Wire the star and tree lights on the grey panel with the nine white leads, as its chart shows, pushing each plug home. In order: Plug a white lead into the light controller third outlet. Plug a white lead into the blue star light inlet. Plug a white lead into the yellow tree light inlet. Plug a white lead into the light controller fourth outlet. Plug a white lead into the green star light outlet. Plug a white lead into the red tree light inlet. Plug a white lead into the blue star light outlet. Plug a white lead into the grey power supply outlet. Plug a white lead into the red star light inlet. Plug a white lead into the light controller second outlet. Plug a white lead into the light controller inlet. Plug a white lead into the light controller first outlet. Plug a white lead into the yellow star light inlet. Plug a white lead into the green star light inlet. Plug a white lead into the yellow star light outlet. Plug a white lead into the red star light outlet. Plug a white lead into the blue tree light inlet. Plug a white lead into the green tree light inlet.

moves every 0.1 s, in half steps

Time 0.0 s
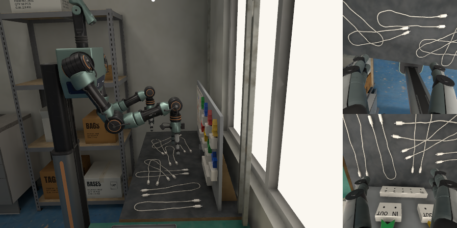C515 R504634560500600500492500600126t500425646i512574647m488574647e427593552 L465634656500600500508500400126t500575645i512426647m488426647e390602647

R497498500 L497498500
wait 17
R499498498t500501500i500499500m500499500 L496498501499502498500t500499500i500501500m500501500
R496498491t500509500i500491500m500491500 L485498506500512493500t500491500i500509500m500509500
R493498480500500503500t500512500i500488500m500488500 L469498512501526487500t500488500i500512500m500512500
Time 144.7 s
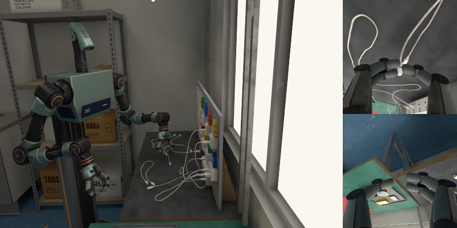C515 R415663502534593484544500590022t500480630i512519630m488519631e321625534 L486668619505596473589508545005t500512630i512493630m488489631e421622683

L476426556507452503500t500481486i500515491m500517490
L502426558509452506500t500479484i500516489m500519488
L531430557510448507500
L550430555511444505500
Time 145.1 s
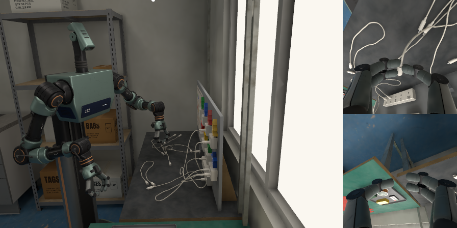C515 R416663502534593483544500590022t500480630i512519630m488519631e322625534 L485653630511598482568506574005t500512630i512493631m488489631e433599706

L572446545507442503500
L587464531503444498500
L600482516500446490500m500518489
L602496505499450486500i500516490
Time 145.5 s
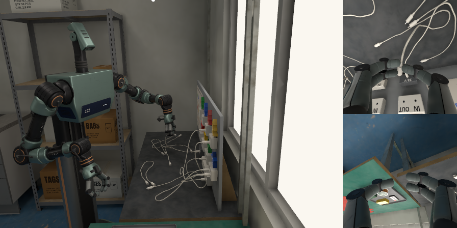C515 R416663502534593483544500590022t500480630i512519630m488519631e322625534 L503646638518598490534503594005t500512630i512493631m488489631e442595704

L602502498501454484500i500516489m500519488
L601504496502460486500
L585504495503470490500
L566504497504480495500
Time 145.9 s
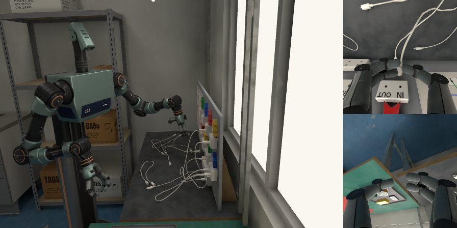C515 R416663502534593483544500590022t500480630i512519630m488519631e322625534 L523646637527596497507501600004t500512630i512493631m488489631e446612685

L538502498503488498500
L514500499
Lm500519489
L497498500500500497500t500482487i500513491m500516491
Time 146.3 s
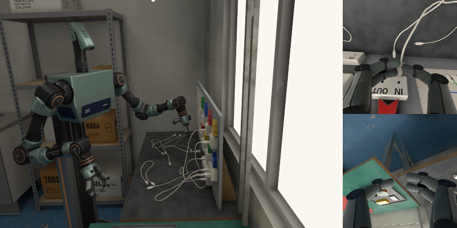C515 R416663502534593483544500590022t500480630i512519630m488519631e321624534 L528647637528596500501500600004t500512630i512493631m488489631e449615679

Lt500484489i500512493m500515492
L497498500
hold
L508496501
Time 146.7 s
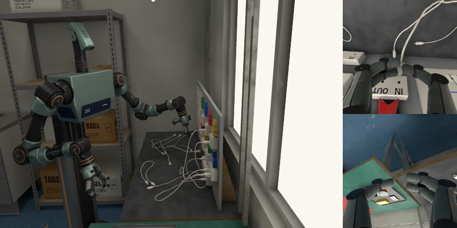C515 R416663502534593484544500590022t500480630i512519630m488519631e322625534 L528647637529596500501500600005t500512631i512493631m488489632e449615679

L520496500
L527496500
L527496500
L522496499500500500500
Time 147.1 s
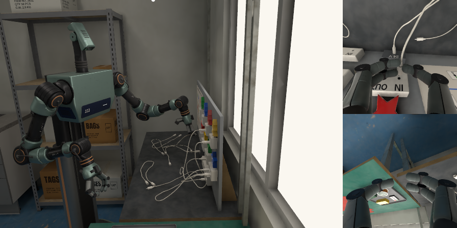C515 R416663502534593484544500590022t500480630i512519630m488519631e322625534 L534647637529596500501500600005t500512631i512493631m488489632e452615676

L513496498
L510498500
L510496500
L513496501
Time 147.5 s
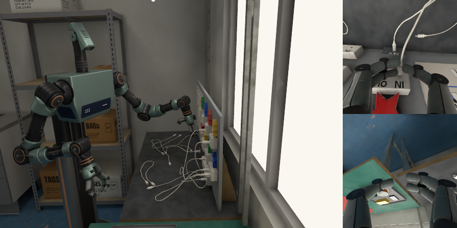C515 R416663502534593483544500590022t500480630i512519630m488519631e321624534 L536647637528596500501500600005t500513631i512493631m488489631e454615673

L513494498
L514494499t500481486i500514491m500516490
L516494498t500480484i500515489m500517489
L519496499t500478483i500516489m500519488
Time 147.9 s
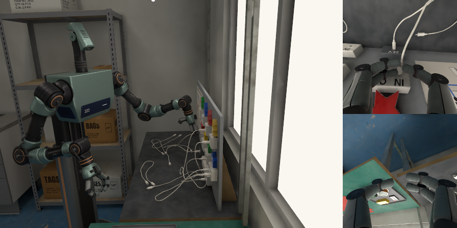C515 R415663502534593483544500590022t500480630i512519630m488519631e322625534 L538646637528596500501500600004t500513631i512494631m488489631e455615672

L519496499
L519496499
hold
hold
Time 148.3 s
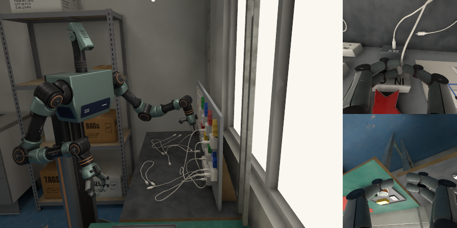C515 R415663502534593483544500590022t500480630i512519630m488519631e321625534 L539646637528596500501500600004t500513631i512494631m488489631e456615671

hold
L504496499
L497498500
L493500500
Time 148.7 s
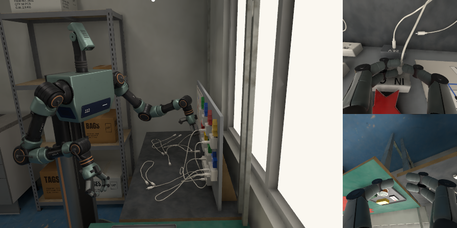C515 R416663502534593483544500590022t500480630i512519630m488519631e322625534 L539646637529596500501500600004t500513631i512494631m488489632e455615672

L492500499
hold
L492498499
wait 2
L494498499
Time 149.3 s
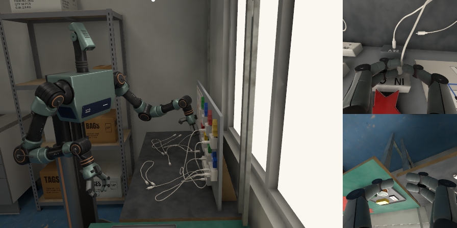C515 R416663502534593483544500590022t500480630i512519630m488519631e321624534 L539646637529596500501500600004t500513631i512494631m488489632e455615673

L497498500
Lt500484488i500510492m500513492
Lt500497496i500498497m500501497
Lt500506498i500489499m500493499
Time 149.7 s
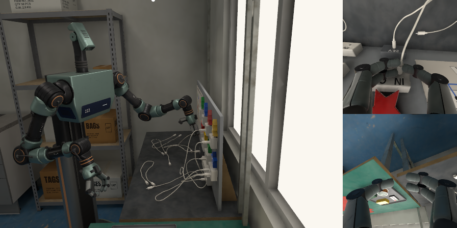C515 R416663502534593483544500590022t500480630i512519630m488519631e321624534 L539646637529596500501500600005t500513631i512493631m488489631e455615672

Lt500508499i500487500m500491499
Lt500509500i500488501m500491500
L497496500t500504500i500495500m500496500
Lt500501500i500499500
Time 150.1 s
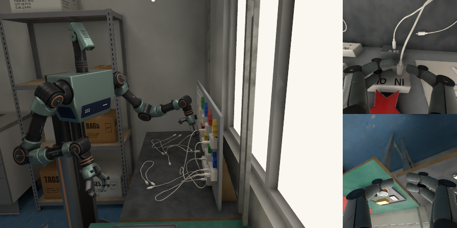C515 R416663502534593483544500590022t500480630i512519630m488519631e321624534 L538646637529596500501500600023t500521629i512480630m488481630e455615672

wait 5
L497498500
hold
hold
L480480500
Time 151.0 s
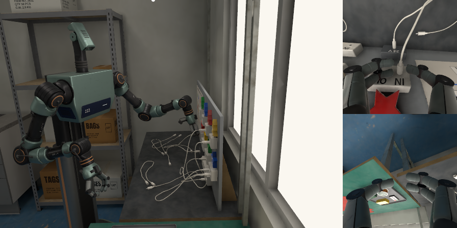C515 R416663502534593484544500590022t500480630i512519630m488519631e321624534 L538646637529596500501500600023t500520629i512481630m488481630e455615672

L460464499
L433464496
L413482491
L400504484
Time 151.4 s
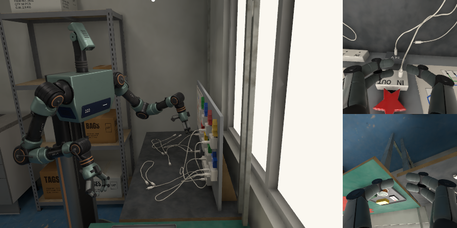C515 R416663502534593484544500590022t500480630i512519630m488519631e321624534 L524641636529596500501500600023t500520629i512481630m488481630e450613680

L396522476500504503500
L395534470500518503500
L399536469498534501500
L403538471500550500500
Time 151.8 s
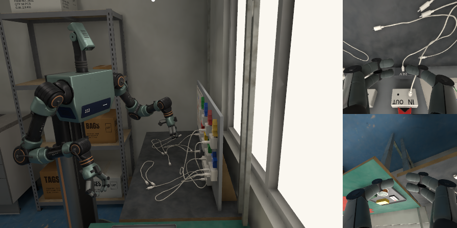C515 R416663502534593484544500590022t500480630i512519630m488519631e322625534 L503648630528596495517500598023t500520629i512481630m488481630e436616686

L407540471501562502500
L412542467500568503500
L421542466500568503500
L427546464501568502500
